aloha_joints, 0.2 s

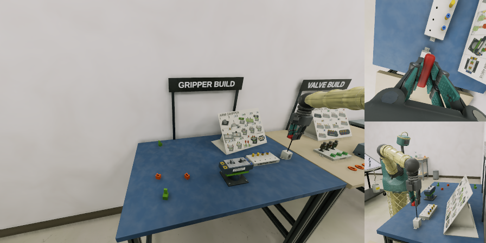R joints 138 41 3 57 -33 -76 61, 800 -739 171, 0 0 -100, 98 17 0, 19. Torso joints 524. Base. Camera 143 -4 559, 92 -3 -39, -3 -100 0
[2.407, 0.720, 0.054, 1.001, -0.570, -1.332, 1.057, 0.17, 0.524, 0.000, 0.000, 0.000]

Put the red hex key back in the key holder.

[2.408, 0.721, 0.052, 1.005, -0.570, -1.327, 1.058, 0.00, 0.524, 0.000, 0.000, 0.000]
